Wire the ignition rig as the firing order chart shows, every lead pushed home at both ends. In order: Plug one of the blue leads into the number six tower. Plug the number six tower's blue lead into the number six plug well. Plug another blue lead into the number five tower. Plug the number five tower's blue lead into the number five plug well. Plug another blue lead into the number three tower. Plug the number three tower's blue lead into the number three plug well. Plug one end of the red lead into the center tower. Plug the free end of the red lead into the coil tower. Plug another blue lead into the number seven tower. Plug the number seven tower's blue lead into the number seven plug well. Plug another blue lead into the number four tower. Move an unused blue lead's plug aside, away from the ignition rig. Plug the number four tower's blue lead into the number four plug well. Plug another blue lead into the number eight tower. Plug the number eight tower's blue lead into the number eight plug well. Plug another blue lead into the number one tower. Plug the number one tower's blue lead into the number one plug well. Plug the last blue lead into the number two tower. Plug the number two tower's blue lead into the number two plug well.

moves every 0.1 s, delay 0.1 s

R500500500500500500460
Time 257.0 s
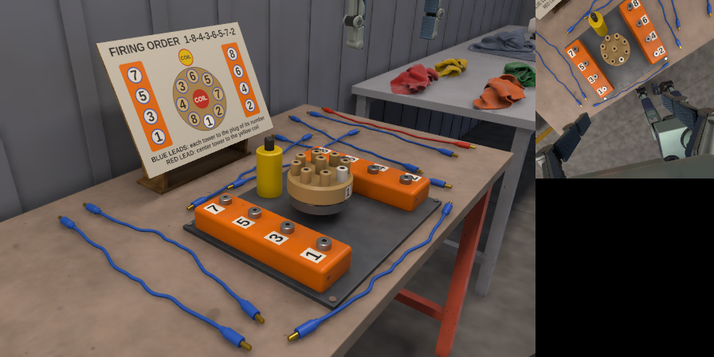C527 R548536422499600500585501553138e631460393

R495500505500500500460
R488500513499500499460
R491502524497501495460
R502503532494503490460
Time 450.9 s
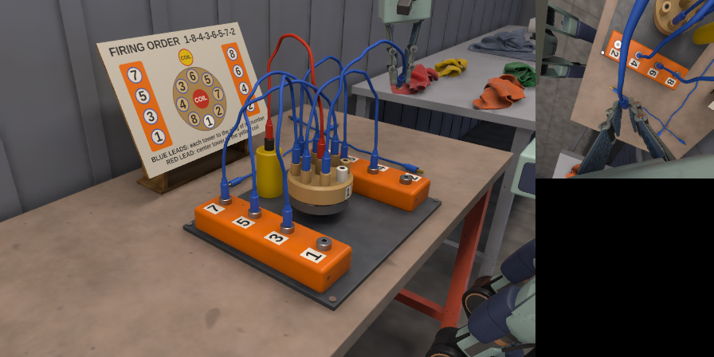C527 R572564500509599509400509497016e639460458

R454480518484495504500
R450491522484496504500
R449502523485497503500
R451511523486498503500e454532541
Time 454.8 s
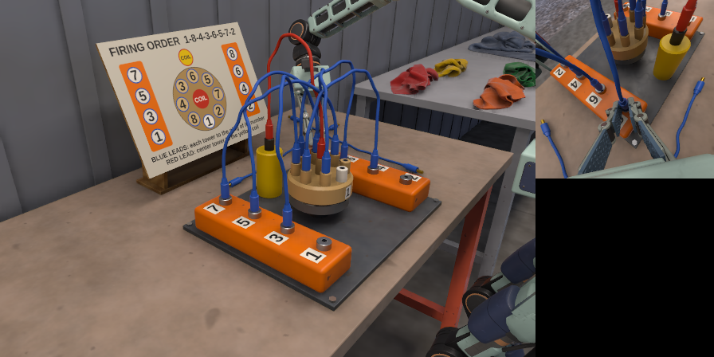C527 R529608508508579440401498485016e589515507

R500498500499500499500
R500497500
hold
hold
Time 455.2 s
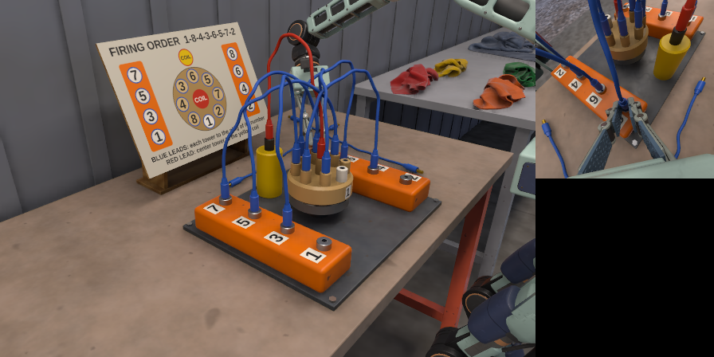C527 R529608508509579439401499485016e589516507

R500496500500500500510
hold
hold
hold
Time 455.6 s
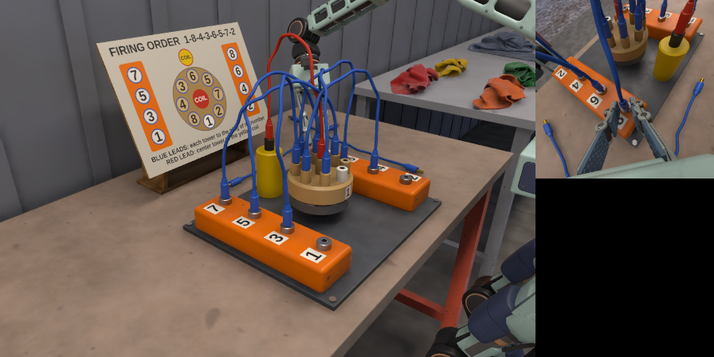C527 R529607508509579439401499484026e590515507

R500498506
R499491515501501500500
R503481525505503501500
R510470530510506502500
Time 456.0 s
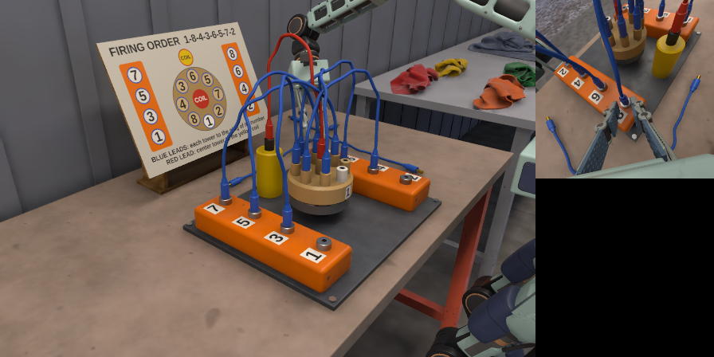C527 R529603514507581442401499486026e591514508

R518462529513508503506
R523460527515508503500
R526463523517508503500
R526468519517508502500
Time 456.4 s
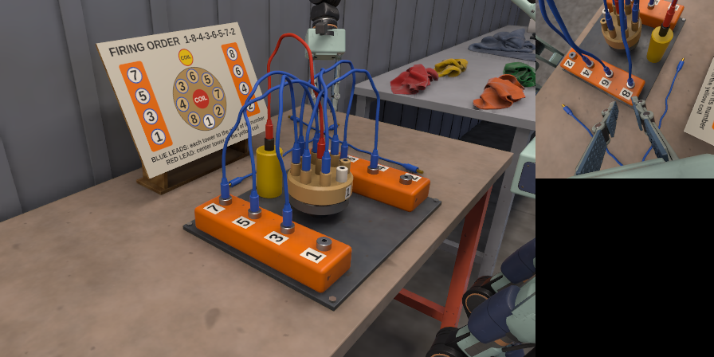C527 R538587526497592460400496498032e604491501

R528472515517507501500
R528477513518507501500
R528480511518507500500
R528483509518506500500
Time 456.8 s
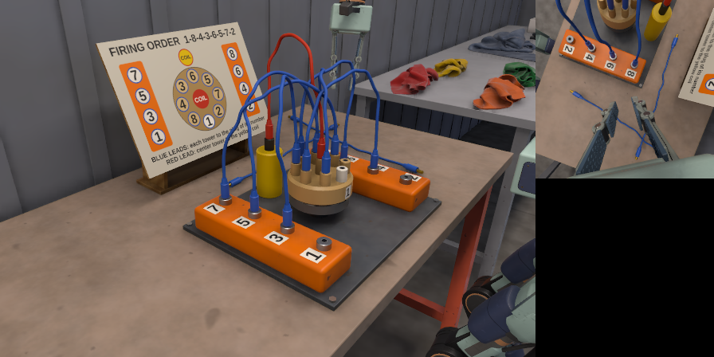C527 R549577531491598483401492507032e614477491

R528486508518506499500
R529488506518506498500
R529490506518506498500
R528491507518505497500
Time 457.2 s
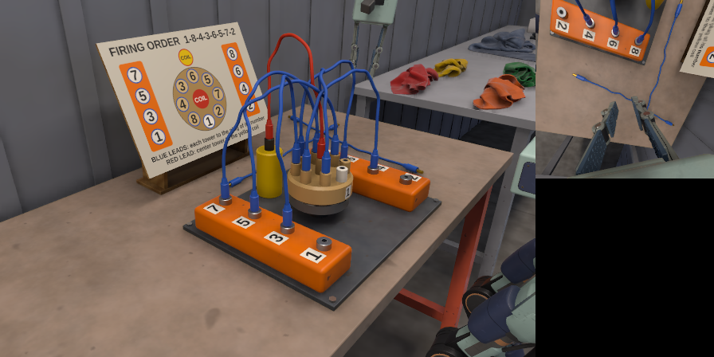C527 R561571535492599511402490514032e625466476

R526494508518505496500
R523497510518506496500
R520502513518507496500
R515506517517508495500
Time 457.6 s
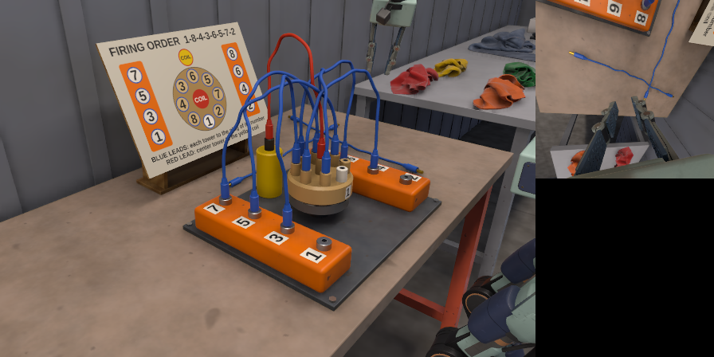C527 R573569540499591541403489521032e633461464

R508512522516509494500
R500518528516509493500
R493525533514510493500
R486531536512511493500e437532517
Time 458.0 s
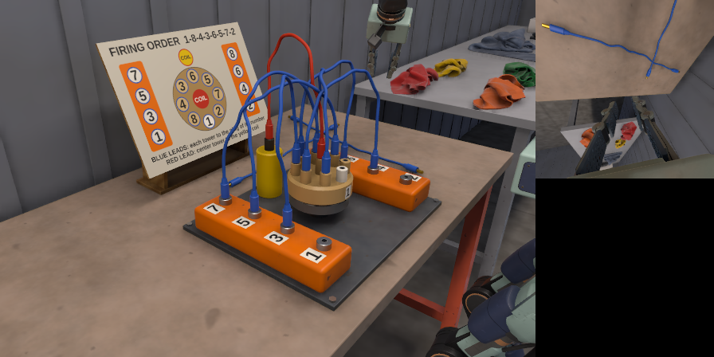C527 R574577551513580559406492532032e619466468

R481534538510511493500
R476534537507510494500
R476535536505509495500
R476536536505509496500
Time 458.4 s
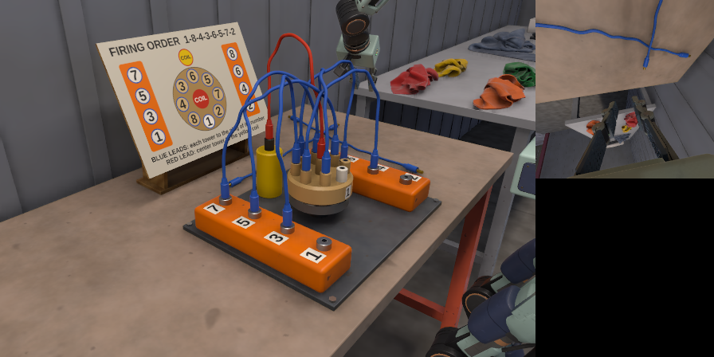C527 R564591567530571564411497546032e593486478

R475537535505508496500
R476537534504508496500
R478538532503508496500
R481538530503507497500
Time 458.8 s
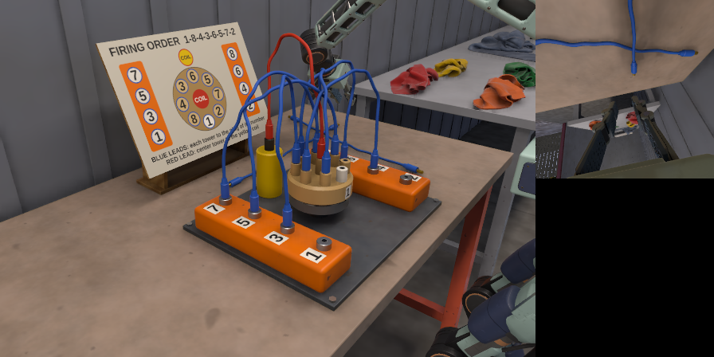C527 R555605580542565563417499556032e581506486

R486534523503505498500
R492527515
R497517508500500500500
R500507503500500500500
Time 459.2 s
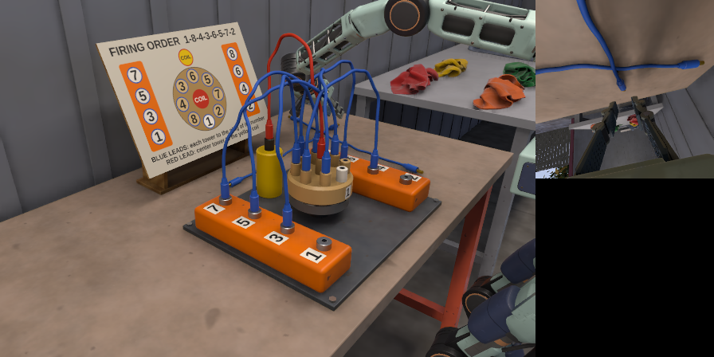C527 R550618589548562562421500561032e575533496

R499502501
hold
hold
R500505500498499502500
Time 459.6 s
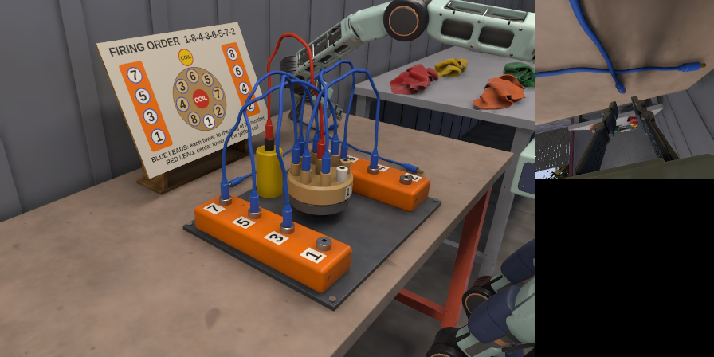C527 R549619589548562562421500561032e575534496

R500511500497498503500
R501515500497498503500
R501515500497499502500
R501513501
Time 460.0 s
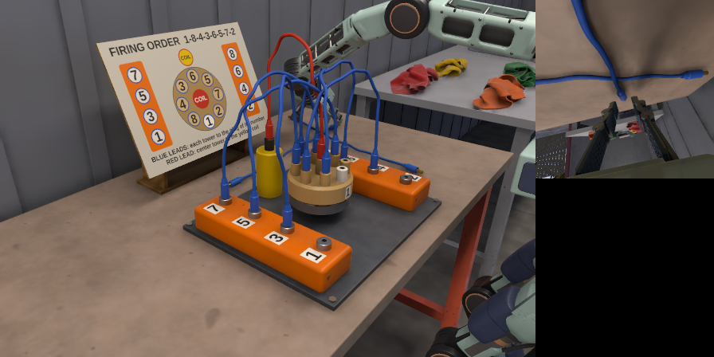C527 R550624589544566560420500560032e576534498

R500512501499500501500
hold
R500502500
R500500500500500500468
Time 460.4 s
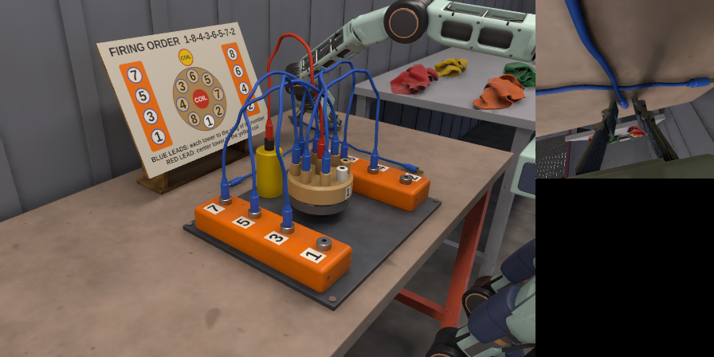C527 R550627589544567560420499560032e576536498

hold
hold
hold
hold
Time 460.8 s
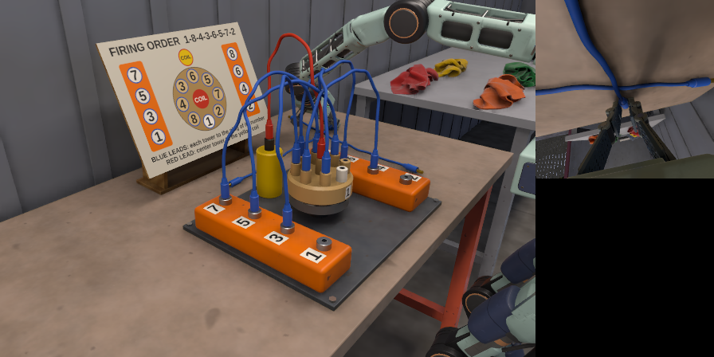C527 R550628589544567560420500560016e576536498

hold
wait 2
R506490499500501501500
R514479497500504502500
R525471490499509503500
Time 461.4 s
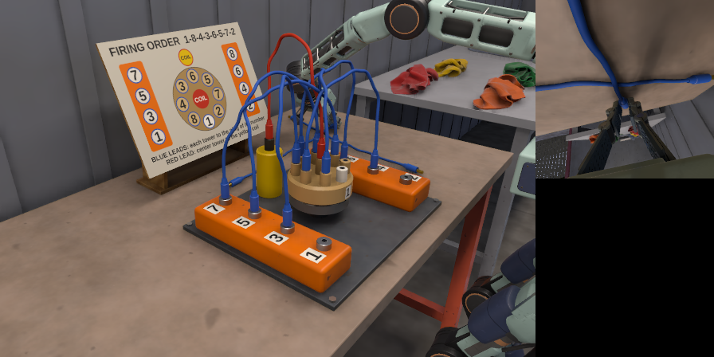C527 R552623589544567559421498561016e577530498

R535470484499514504500
R540473479499518505500
R542477476499519505500
R542480475500519505500
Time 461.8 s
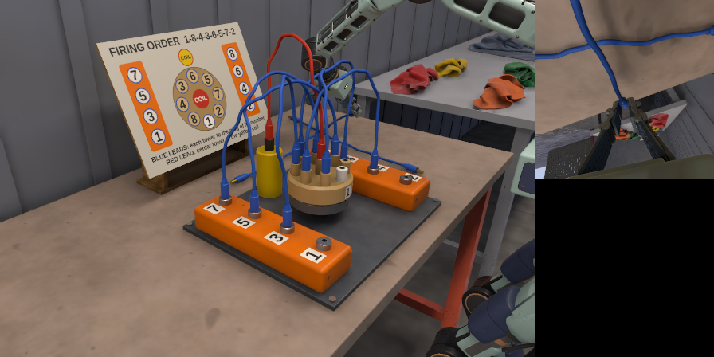C527 R566613582550571549435494576016e581516496

R541482474501519505500
R540485474501520505500
R539486474501520505500
R536487473501519505500
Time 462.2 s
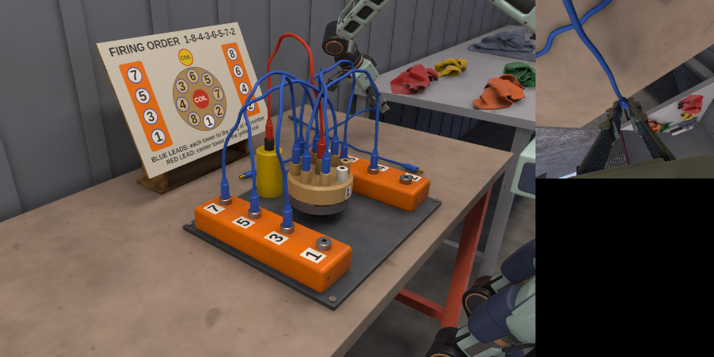C527 R586605569556576534462487592016e590498492

R532488472501519505500
R527490471502519505500
R523491470502519504500
R519492468501519504500
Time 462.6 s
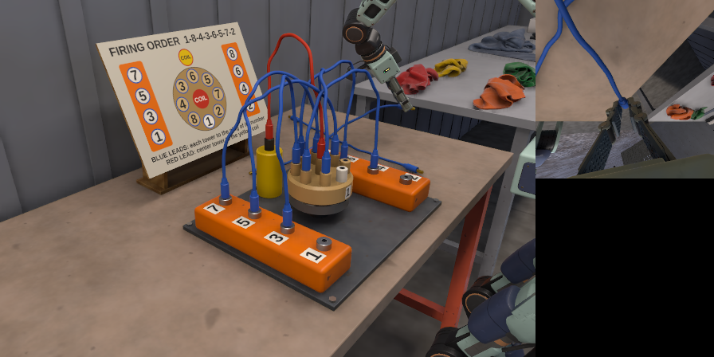C527 R598600557557579520490483598016e597488489

R515492467501519505500
R511493466502519505500
R507494465502518505500
R504495465502518505500
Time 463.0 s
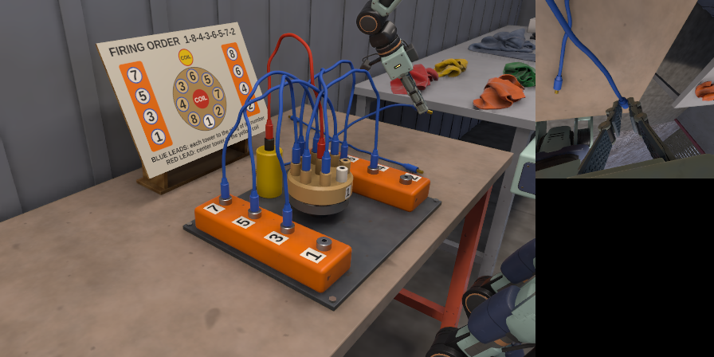C527 R603598544555583508515480597016e602482485

R502495463502519505500
R500496462501519505500
R498497462502518505500
R495498461502518505500
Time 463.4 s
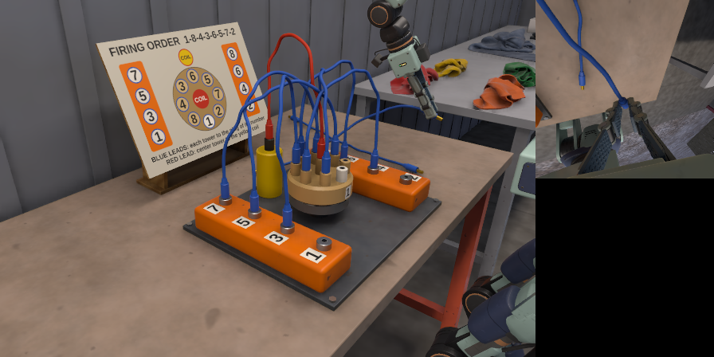C527 R604596526548588495545480587016e609474478

R492498460502518505500
R490498459503518505500
R489498458503518505500
R487499457503519506500
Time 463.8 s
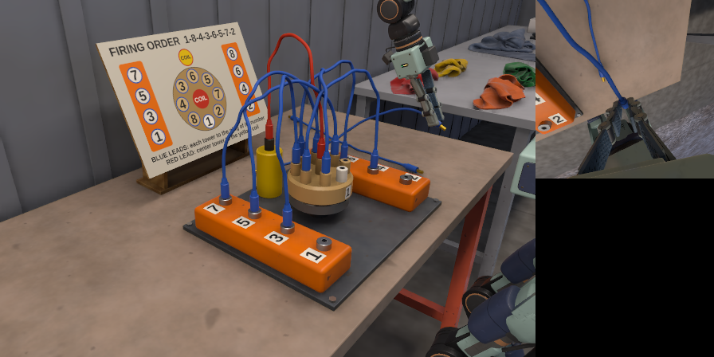C527 R600595508539591488568480570016e615469470

R485500457503518506500
R484500457504518506500
R482500457504518505500
R480501455505518505500
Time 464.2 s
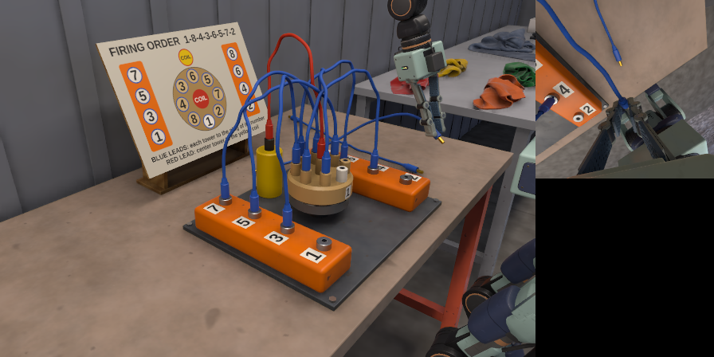C527 R594595489527595484586483547016e622464463

R479501455505517505500
R478500453506518506500
R476500453506518506500
R475500453507517505500
